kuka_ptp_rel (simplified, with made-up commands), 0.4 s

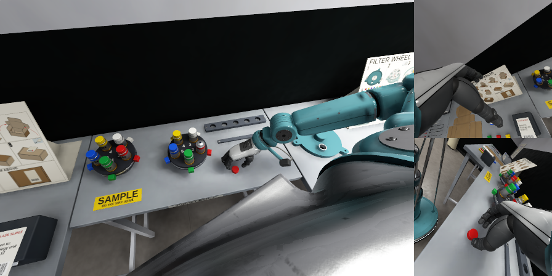R joints 52 84 -94 126 69 -22 -19, 281 -276 44, 0 -1 -100, 49 87 -1, 38, tips 15 21 124, 23 74 125, 6 73 125. L joints 108 58 -49 97 80 -112 33, 446 351 529, 0 0 -100, -100 0 0, 96, tips 15 12 123, 21 -106 124, 4 -106 125. Torso joints 394. Base. Head -31 54. Camera 104 -38 591, 51 -31 -81, -52 -85 0

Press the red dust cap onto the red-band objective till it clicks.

R: PTP_REL {A1 -2.16, A2 -2.26, A3 -1.01, A4 -3.16, A5 -1.82, A6 3.17, A7 -0.01}
R: GRIP(28.7)
R: SET_thumb({thumb_x -0.2, thumb_y 5.0, thumb_z 0.0})
R: SET_index({index_x 0.0, index_y -5.1, index_z 0.0})
R: SET_middle({middle_x 0.0, middle_y -4.3, middle_z -0.2})
